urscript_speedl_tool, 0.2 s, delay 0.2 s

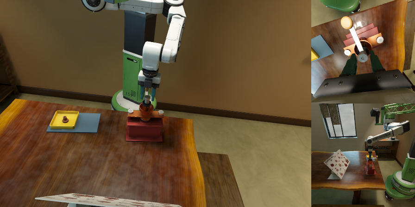R 23 560 768, 0 100 0, 99 0 -13, 40. Base. Camera 800, 7 61 79, 99 -11 0

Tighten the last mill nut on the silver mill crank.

speedl(in_tool([-0.001, 0.000, 0.002, 0.00, 0.01, -2.05]), a=5)
rq_move(147)
set_base([0.000, 0.000, 0.00])
